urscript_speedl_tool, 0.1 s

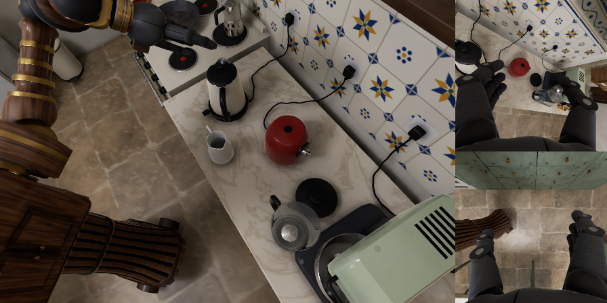R -389 533 -408, 36 90 25, 58 -1 -82, 126, tips 0 -75 145, 23 74 147, 0 74 147, -23 74 147. L -124 411 457, 73 66 16, 58 -48 -66, 94, tips 0 59 146, 23 -52 147, 0 -52 147, -23 -52 147. Camera 968, -12 91 41, 99 13 0

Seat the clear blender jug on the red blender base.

speedl(in_tool([0.000, 0.000, 0.000, 0.00, 0.00, 0.00]), a=5) # right
rq_move(0) # right
set_thumb([0.000, 0.000, 0.000]) # right
set_index([0.000, 0.000, 0.000]) # right
set_middle([0.000, 0.000, 0.000]) # right
set_ring([0.000, 0.000, 0.000]) # right
speedl(in_tool([-0.091, 0.041, 0.201, -0.20, -0.73, -0.61]), a=5) # left
rq_move(97) # left
set_thumb([0.000, -0.026, -0.010]) # left
set_index([0.000, 0.034, 0.000]) # left
set_middle([0.000, 0.034, 0.000]) # left
set_ring([0.000, 0.034, 0.000]) # left
